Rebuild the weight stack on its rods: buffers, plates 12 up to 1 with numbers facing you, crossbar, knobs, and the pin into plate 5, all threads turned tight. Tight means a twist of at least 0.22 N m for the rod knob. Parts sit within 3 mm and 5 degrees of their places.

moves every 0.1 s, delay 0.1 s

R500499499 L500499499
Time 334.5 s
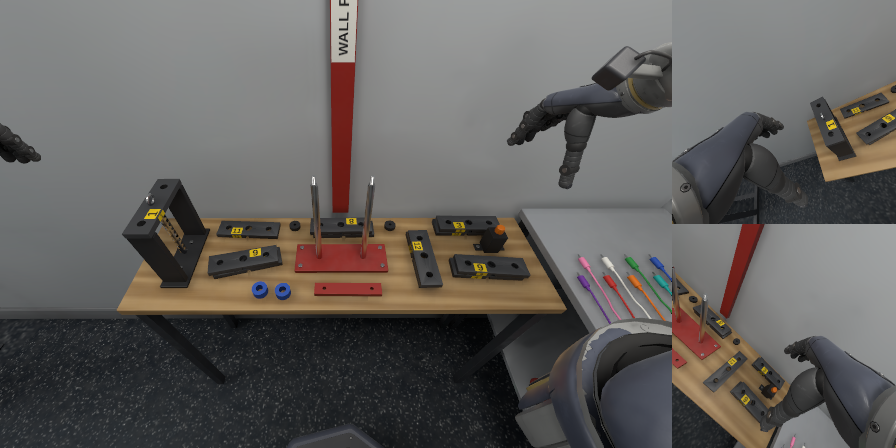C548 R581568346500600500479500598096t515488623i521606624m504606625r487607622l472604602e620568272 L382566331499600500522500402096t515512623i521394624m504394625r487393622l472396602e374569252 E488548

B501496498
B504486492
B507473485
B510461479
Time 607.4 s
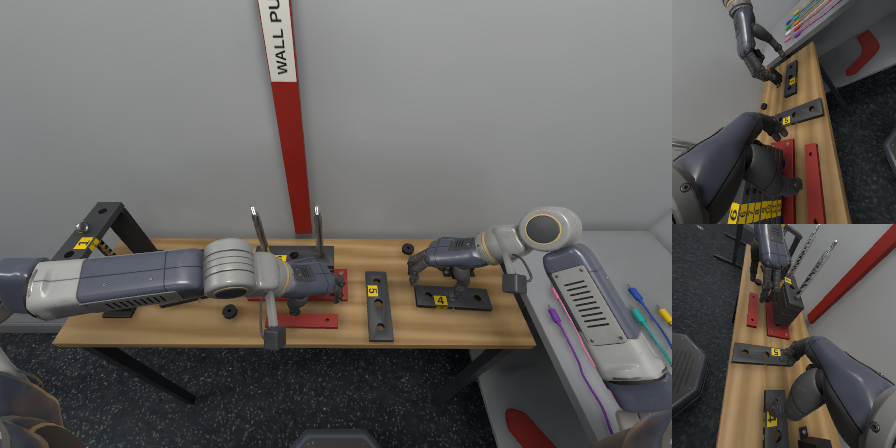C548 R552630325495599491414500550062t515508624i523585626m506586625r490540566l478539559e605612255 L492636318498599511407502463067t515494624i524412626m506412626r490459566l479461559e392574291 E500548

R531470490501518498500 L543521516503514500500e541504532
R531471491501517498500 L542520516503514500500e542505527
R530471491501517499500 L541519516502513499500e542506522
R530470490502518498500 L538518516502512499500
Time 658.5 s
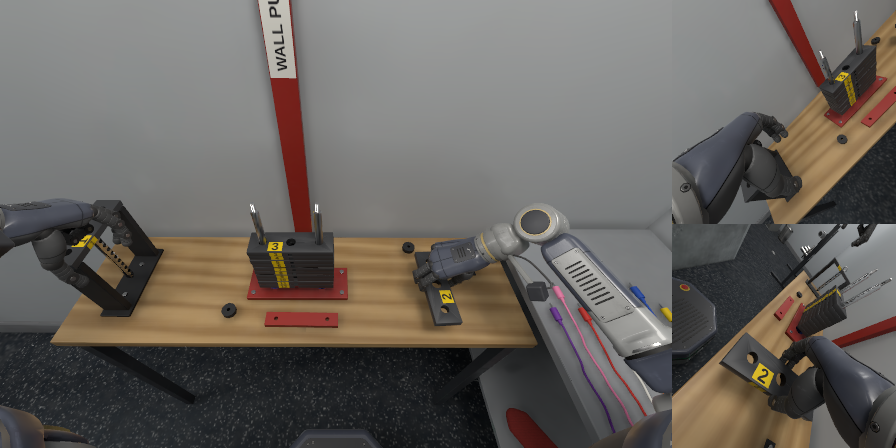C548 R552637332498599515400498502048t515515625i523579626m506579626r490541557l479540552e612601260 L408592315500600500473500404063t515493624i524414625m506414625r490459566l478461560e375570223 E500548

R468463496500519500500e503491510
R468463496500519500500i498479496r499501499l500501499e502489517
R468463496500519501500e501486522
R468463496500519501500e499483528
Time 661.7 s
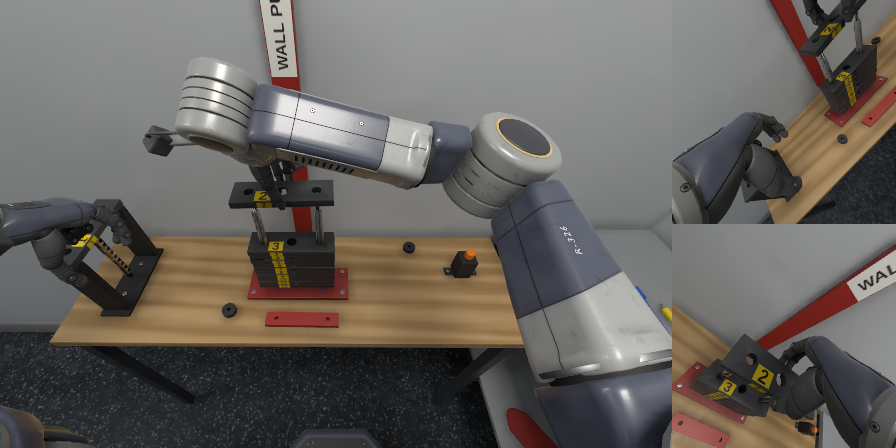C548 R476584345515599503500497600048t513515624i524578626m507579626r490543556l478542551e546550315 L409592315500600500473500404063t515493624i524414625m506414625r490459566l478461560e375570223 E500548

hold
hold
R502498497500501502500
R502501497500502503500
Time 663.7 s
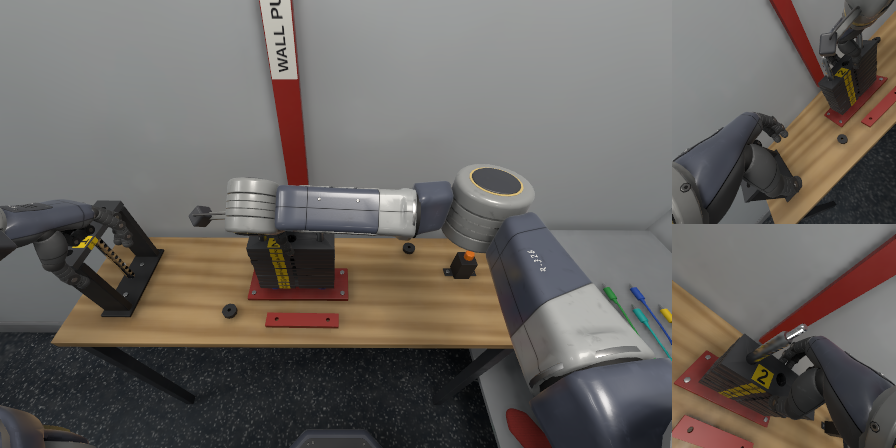C548 R476617345512599502503498600048t514515624i524578626m507579626r490543556l478542551e549567316 L409593315500600500473500404063t515493624i524414625m506414625r490459566l478461560e375571222 E500548

Rt505539488
hold
hold
R500495499
hold
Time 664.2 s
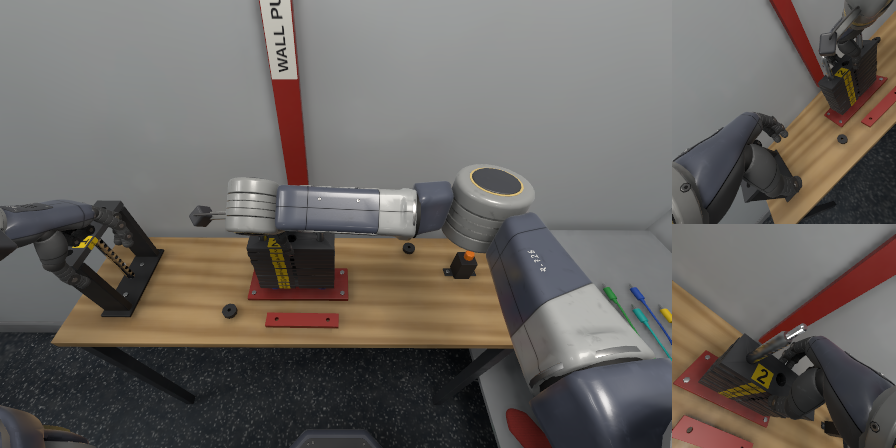C548 R476617345512599502503498600048t515515624i524578626m507579626r490543556l478542551e549567316 L409593315500600500473500404063t515493624i524414625m506414625r490459566l478461560e375571222 E500548

hold
hold
R501499498t501521496i499490498m499489497 L497499502500494501500t500502500i500498500m500498500e499503505
Rt500501500i500500501m500499500 L493500506500489501500e499506510
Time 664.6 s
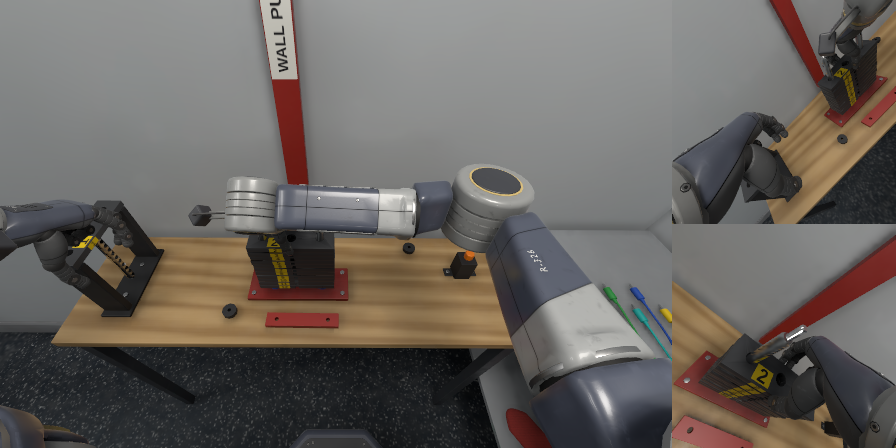C548 R476617345512599502503497600049t515514624i524578626m507579626r490543556l478542551e548567316 L408593315499600500477500403064t515493624i524414625m506414625r490459566l478461560e375572223 E500548

Rt500498500i500501500m500501500 L490501509500486501500i500498500m500498500e499502513
Rt500498500i500502500m500502500 L488501510499483502500e497494512
Rt500497500i500503500m500503500 L487501511499482502500e496489512
Rt500492499i500507499m500507499r500499502l500499501 L487501511500482502500e496489510
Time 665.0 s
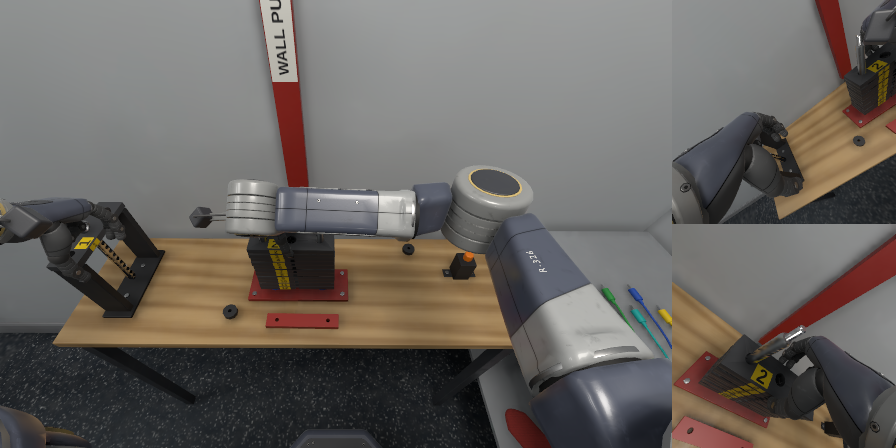C548 R476617345512599502503497600054t515512624i524581626m507581626r490543556l478542551e548567316 L403594320498600499498499400067t515494624i524412625m506412625r490459566l478461560e375572227 E500548

Rt500494499i500507499m500507499r500498504l501497503 L488501511500483502500e497488513
R501498499t500498500i500502500m500503500r500499503l500499504 L488501511499483502500e496488513
R500490499i500499500m500499500r500499506l500499503 L488502511499482502500
R498479497l501499505 L488503510500482502500
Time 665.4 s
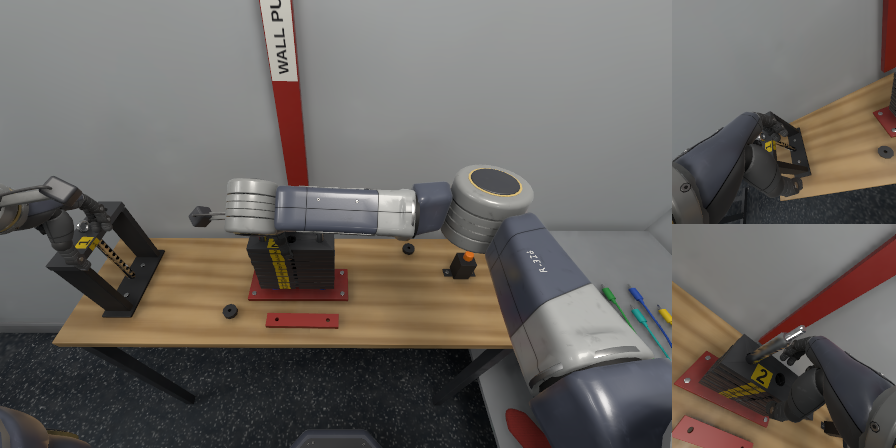C548 R476616345512599502503497600066t515506624i524587626m507587626r490541560l478540554e548567316 L397595325496600497525498403067t515494624i524412625m506412625r490459566l478461560e373566232 E500548

R497467489500499501500t500501500r500499505 L487502510500482502500
R499460480500498501500r500500502l501500504 L487502510499482501500
R502456475500497501500r500500502l500500502e501475500 L488503510499483501500
R506457472500497501500r500500501e507464499 L488503511499483502500
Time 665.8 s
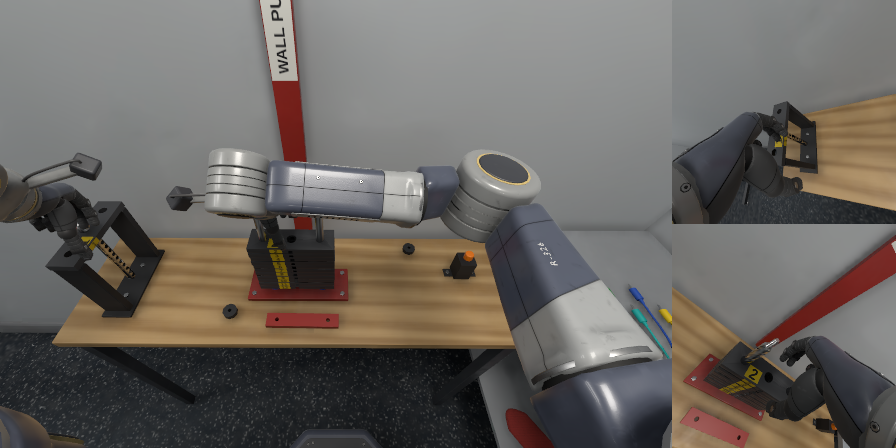C548 R475601340511599503501497600063t515507624i524586625m507586625r490540565l479539559e547562316 L391596330496600495551498414067t515494624i524412625m506412625r490459566l478461560e372563240 E500548

R520465474499497501500e520456496 L488503511499482502500
R534475478499497501500e537458493 L489504510499482502500e502491523
R545488484499497502500e549476492 L489504510499483502500e503486521
R551498489499496502500e555496491 L488503511499483502500e504488522
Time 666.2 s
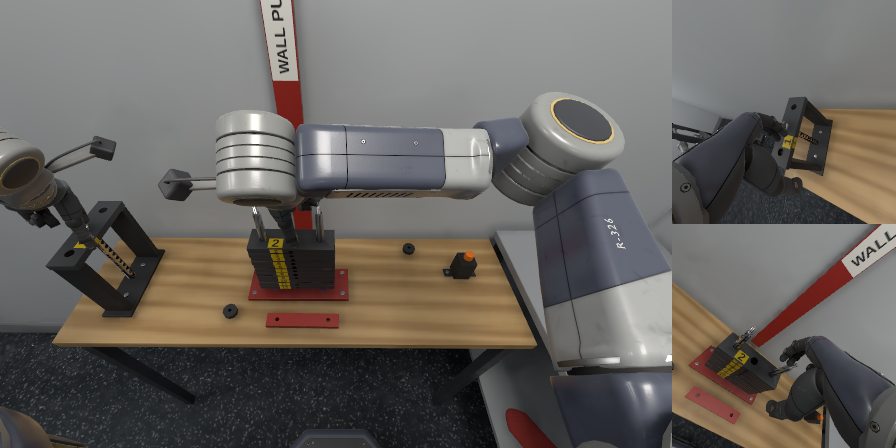C548 R488588329508600503495497600063t515507624i524586625m507586625r490540566l479539560e563543314 L384599336495600492574498433067t515494624i524412625m506412625r490459566l478461560e373558251 E500548

R554502492499497501500e558506488 L488504511499483501500e505494523
R553502493499497501500e558509482 L488505510498482501500
R552502492499497501500e558510476 L487505510498482502500
R553502492499497501500 L488505510499483502500
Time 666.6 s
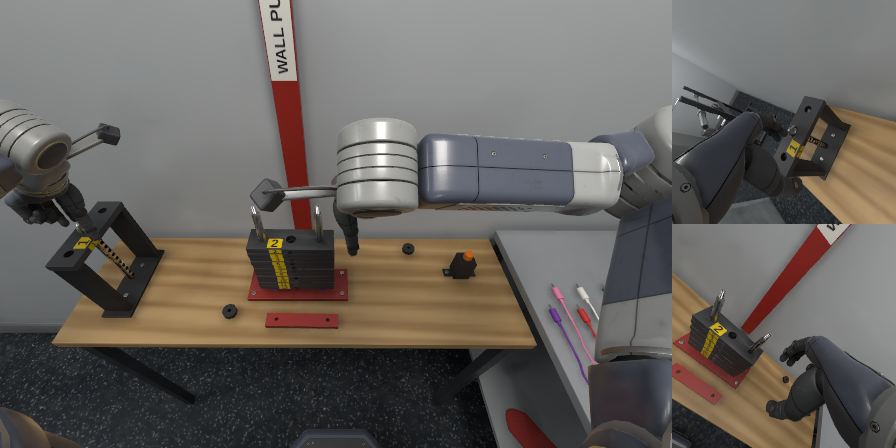C548 R508588326506600503491498600063t515507624i524586625m507586625r490540566l479539560e582545308 L379601340496599488588498453067t515494624i524412625m506412625r490459566l478461560e374556259 E500548

R553502492499497501500 L488505510499483501500
R553502492499497501500 L488506510499482501500
R553502493499497501500e550523448 L488506510499482501500
R553503493e545523442 L488506510499483501500
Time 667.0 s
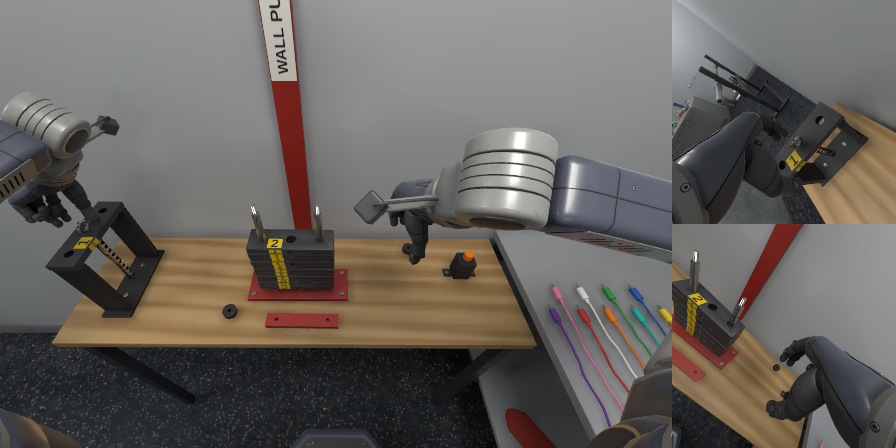C548 R531590323504600502486499599063t515507624i524586625m507586625r490540566l479539560e607553292 L373604345498599486598499479067t515494624i524412625m506412625r490459566l478461560e377557270 E500548

R553503492500498501500e536528437 L489505509499486501500
R552502492500497501500e527535437 L492503506499489501500
R552502492499497501500e516538441 L496501502499494501500
R553502493499497501500e508535443 L499500500500498501500
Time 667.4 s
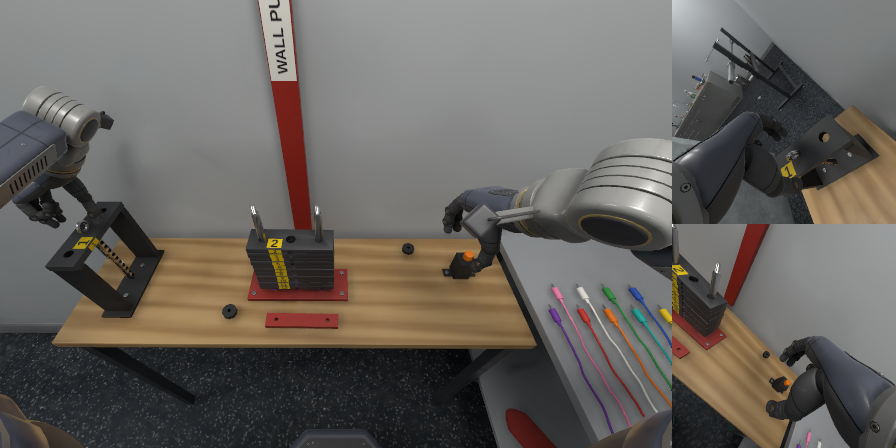C548 R556591319502600501481499598063t515507624i524586625m507586625r490540566l479539560e624571258 L368606349500599483600500499067t515494624i524412625m506412625r490459566l478461560e382558279 E500548

R553502493499497501500e502528447
R552502492500497500500e497523454
R551502492500497500500e495519460
R547502493499497501500
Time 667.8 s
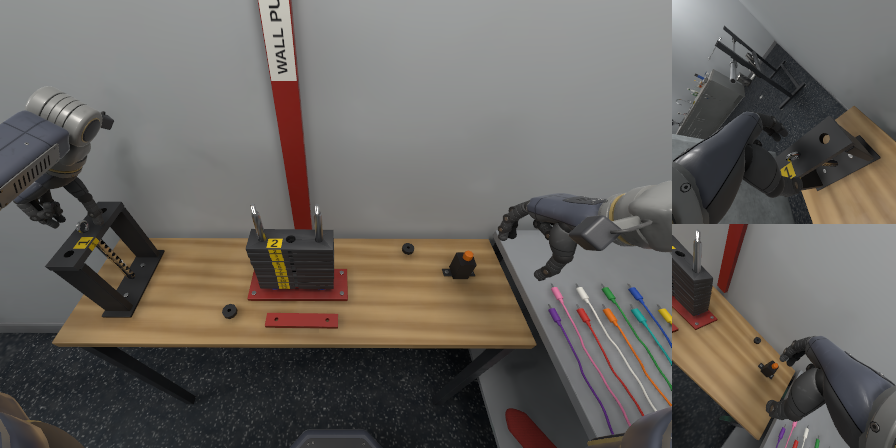C548 R577592317500600501477499597063t515507624i524586625m507586625r490540566l479539560e624580240 L368606349500599484600500499067t515494624i524412625m506412625r490459566l478461560e382558280 E500548

R536502495
R524501497500498500500
R512500498
hold
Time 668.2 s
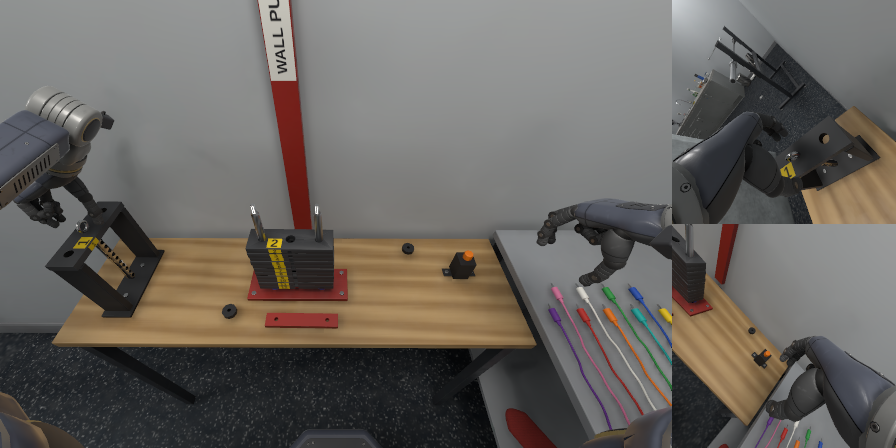C548 R591593315499600500474499597063t515507624i524586625m507586625r490540566l479539560e622585231 L368606349500599484600500499067t515494624i524412625m506412625r490459566l478461560e382558280 E500548

hold
hold
hold
hold
R499500499
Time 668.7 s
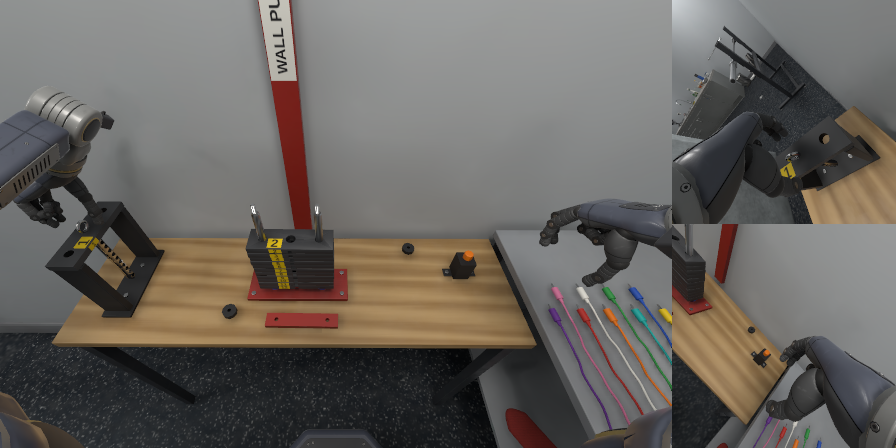C548 R591593315499600500474500597063t515507624i524586625m507586625r490540566l479539560e622586231 L368606349500599484600500499067t515494624i524412625m506412625r490459566l478461560e382558280 E500548

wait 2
R500500499
hold
L500500499
L500505499
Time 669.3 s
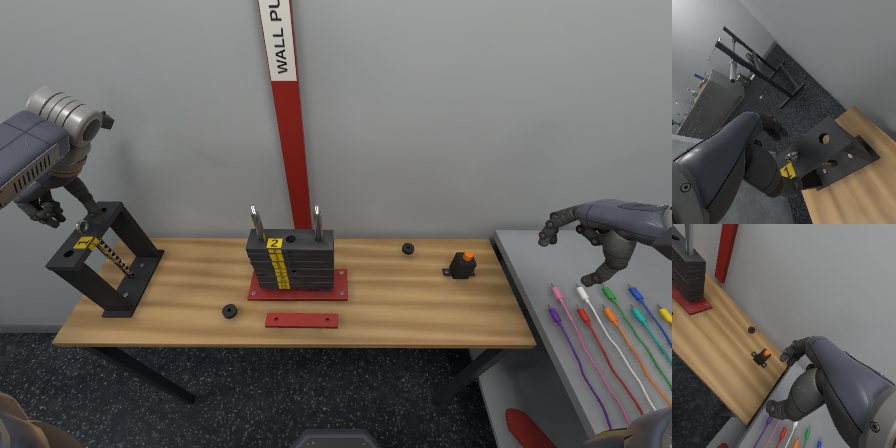C548 R591593315499600500474500597063t515507624i524586625m507586625r490540566l479539560e622586231 L368606349500599484600500499067t515494624i524412625m506412625r490459566l478461560e382558280 E500548

L500511499
L499514499
L499514499
L500513498
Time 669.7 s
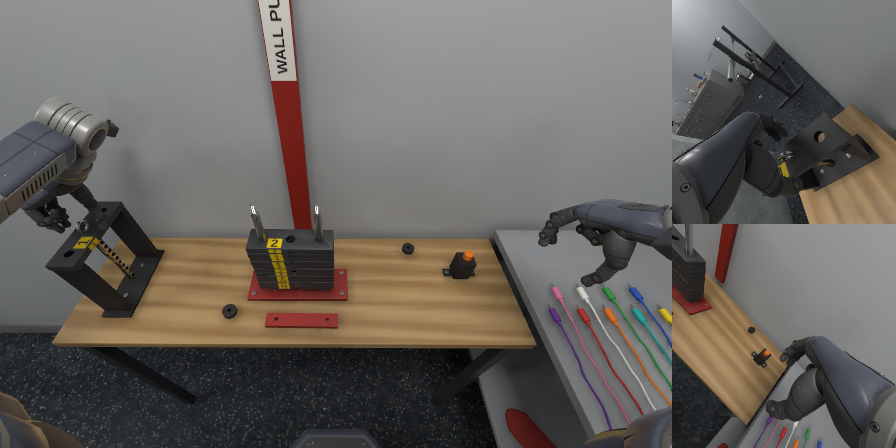C548 R591593315499600500474500597063t515507624i524586625m507586625r490540566l479539560e622586231 L368611349500599484600500499067t515494624i524412625m506412625r490459566l478461560e382560280 E500548

L500510498
L500505499
hold
hold
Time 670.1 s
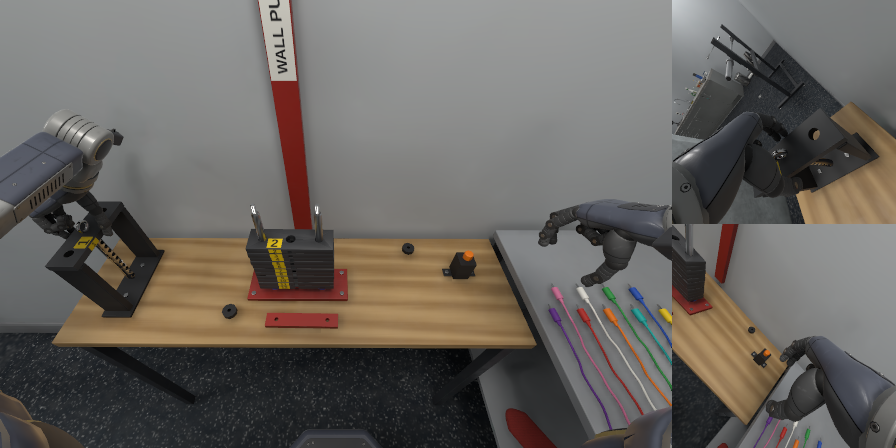C548 R591593315499600500474500597063t515507624i524586625m507586625r490540566l479539560e622586231 L368615349500599484600500499067t515494624i524412625m506412625r490459566l478461560e382563279 E500548

hold
Lt500491500i500508500m500508500
Lt500487500i500512500m500512500
Lt500488500i500511500m500512500
Lt500501500i500503500m500504500
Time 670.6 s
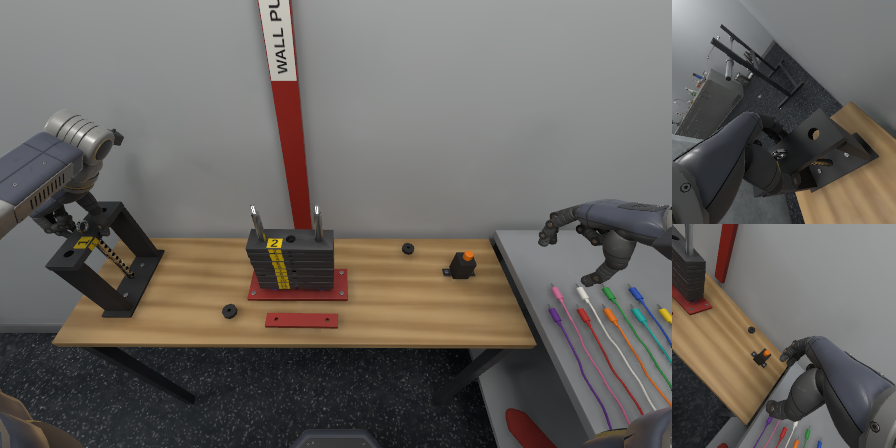C548 R591593315499600500474500597063t515507624i524586625m507586625r490540566l479539560e622586231 L368615349500599484600500499051t515487624i524420626m506420625r490459566l478461560e382563279 E500548

Lt501487498i499505499m500505498r500500499l501500499
Lt502471494i499512498m500511496r500500497l501500497
Lt503461489i499517497m499516495
Lr500500497l501500497
Lt503461489i498521496m499520495r500500497
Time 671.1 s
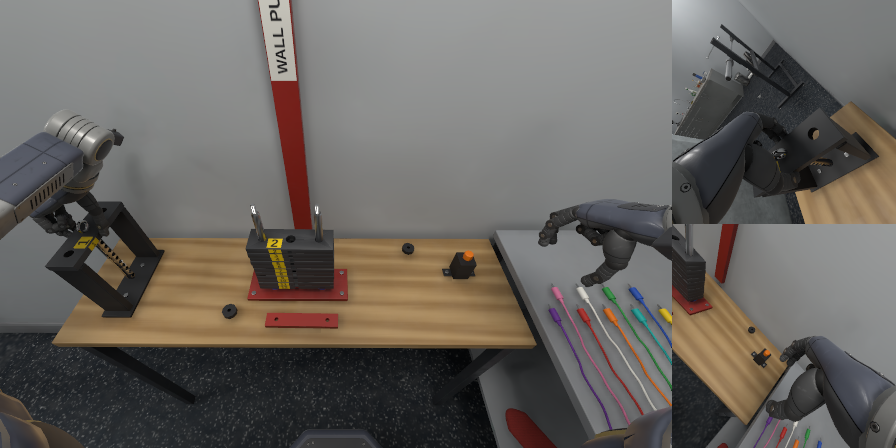C548 R591593315499600500474500597063t515507624i524586625m507586625r490540566l479539560e622586231 L368615349500599484600500499049t515485624i524421625m506421625r490459564l479461557e382563279 E500548

Lr500500497l500500498e502517501
Lr500500497l500500498e504530502
Le506531502
Lt504460488r500499497l500499498e508529503
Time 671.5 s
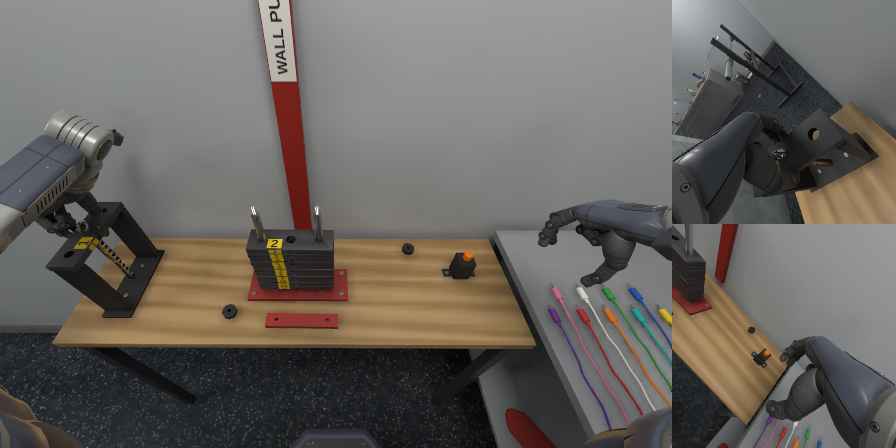C548 R591593315499600500474500597063t515507624i524586625m507586625r490540566l479539560e622586230 L368615349500599484600500499048t515486624i523422625m506422625r490460560l479461554e383573280 E500548

Le511530505
Le512527506
Lr499499498l500499499e513525506
Le515524507
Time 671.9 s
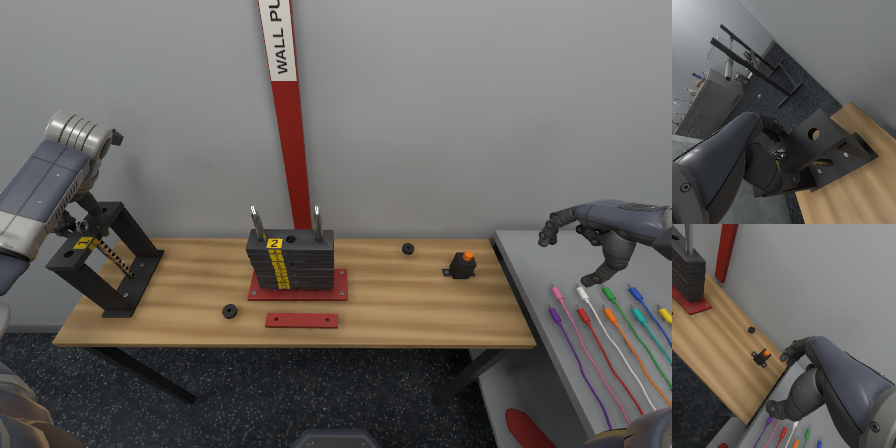C548 R591593315499600500474500597063t515507624i524586625m507586625r490540566l479539560e622586230 L368615349500599484600500499048t515485624i523422625m506422625r490459557l479460552e388585282 E500548

Le517523508
L500500499r500499499l500499499e518521508
L500500499500501500500e518519508
Le519517509
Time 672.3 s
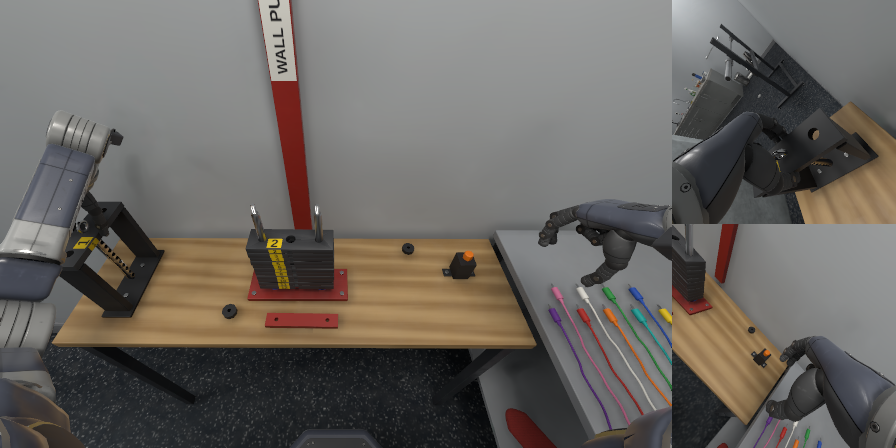C548 R591593315499600500474500597063t515507624i524586625m507586625r490540566l479539560e622586230 L368615349500599484600500499048t515485624i523422625m506422625r490458556l478459551e393593284 E500548

Le521516510
Le521514510
Le522513510
L500500500e523511511
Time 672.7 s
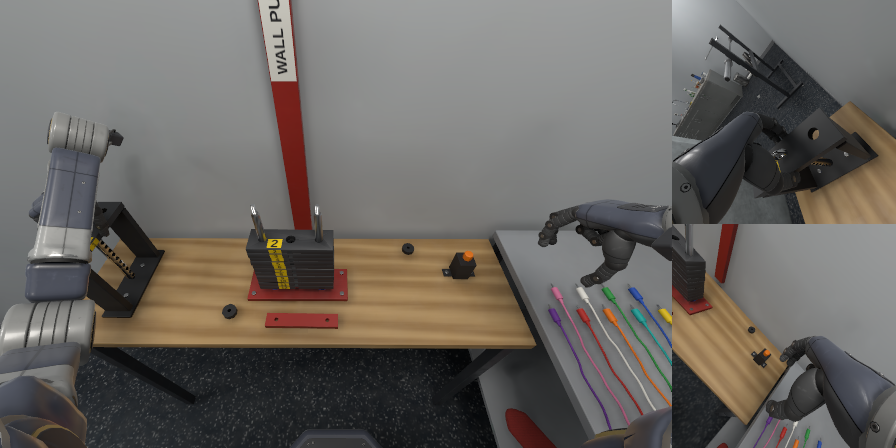C548 R591593315499600500474500597063t515507624i524586625m507586625r490540566l479539560e622586230 L368615349500599484600500499048t515485624i523422625m506422625r490457556l478458551e405602289 E500548

Le523509511
Le523507511
Le523506511
Le524504511
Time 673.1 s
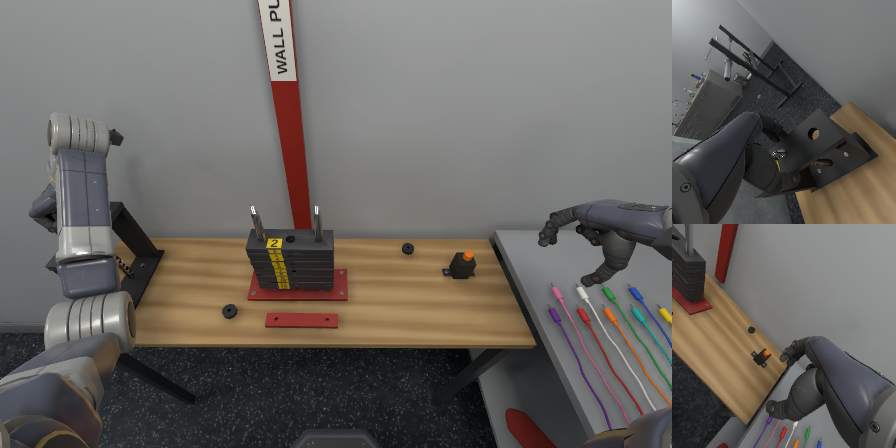C548 R591593315499600500474500597063t515507624i524586625m507586625r490540566l479539560e622586231 L368615349500599484600500499048t515485624i523422625m506422625r490457556l478458551e415605294 E500548

Le524502511
Le524501511
Le524499511
Le525497511
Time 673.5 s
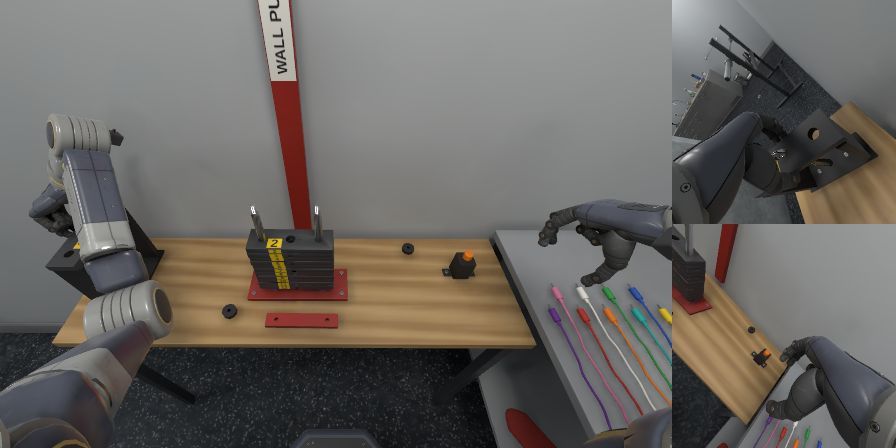C548 R591593315499600500474500597063t515507624i524586625m507586625r490540566l479539560e622586231 L368615349500599484600500499048t515485624i523422625m506422625r490457556l478458551e425605299 E500548

Le525495511
L501497500t502460488i499520496e519494509
L501491500
L508483498501503501500
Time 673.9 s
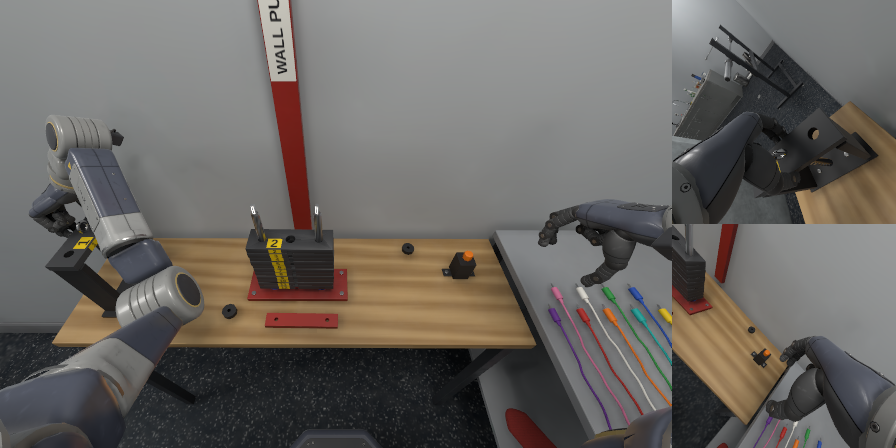C548 R591593315499600500474500597063t515507624i524586625m507586625r490540566l479539560e622586231 L368615349500599483600499499048t515485624i523422625m506422625r490457556l478458551e433604302 E500548

L519473495501508501500
L531467492501513501500
L541464491501517501500e523504501
L546466490500518500500e534501503
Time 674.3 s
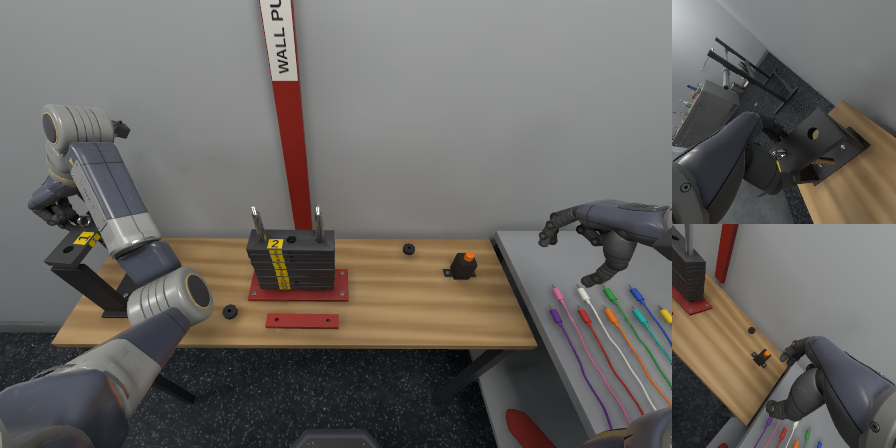C548 R591593315499600500474500597063t515507624i524586625m507586625r490540566l479539560e622586230 L376607347498599484599500488048t515485624i524422625m506421626r490457556l478458551e437605301 E500548

L546469490500518500500e541496504
L545471490500518500500e545493503
L544472490500519500500e546489503
L544472489500519500500e547485502
